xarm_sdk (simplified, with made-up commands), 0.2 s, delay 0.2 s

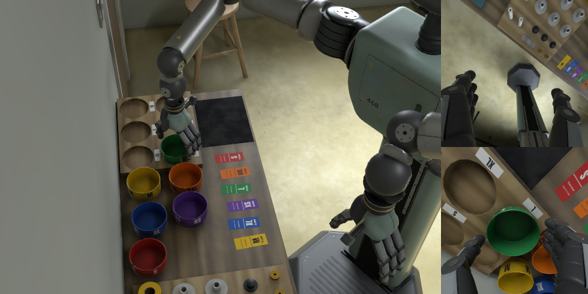R 414 -512 888, 1 1 -100, -30 96 0, 104, tips 0 -62 145, 23 60 147, 0 60 146, -23 60 147. L 448 185 1183, 0 0 -100, 0 -100 0, 126, tips 0 76 145, 23 -74 147, 0 -74 147, -23 -74 147. Base. Camera 1073 473 2172, -43 -51 -74, -76 65 0
right.set_servo_cartesian([413.6, -511.7, 888.2, 179.9, 0.7, -162.7])
right.set_gripper_position(703)
right.move_thumb(0.0, -62.0, 144.8)
right.move_index(23.0, 59.6, 146.5)
right.move_middle(0.0, 60.0, 146.4)
right.move_ring(-23.0, 60.0, 146.5)
left.set_servo_cartesian([448.3, 185.0, 1182.9, -180.0, 0.2, 0.1])
left.set_gripper_position(850)
left.move_thumb(0.0, 75.7, 144.9)
left.move_index(23.0, -74.0, 146.6)
left.move_middle(0.0, -74.0, 146.6)
left.move_ring(-23.0, -74.0, 146.6)
base.move(0.0, 0.0, 0.0)

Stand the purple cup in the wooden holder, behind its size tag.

right.set_servo_cartesian([429.0, -483.3, 927.9, 179.9, 0.7, -162.7])
right.set_gripper_position(705)
right.move_thumb(0.0, -62.6, 144.8)
right.move_index(23.0, 60.0, 146.5)
right.move_middle(0.0, 60.5, 146.3)
right.move_ring(-23.0, 60.4, 146.5)
left.set_servo_cartesian([447.8, 185.1, 1183.1, -180.1, 0.2, 0.1])
base.move(0.1, 0.1, 0.0)
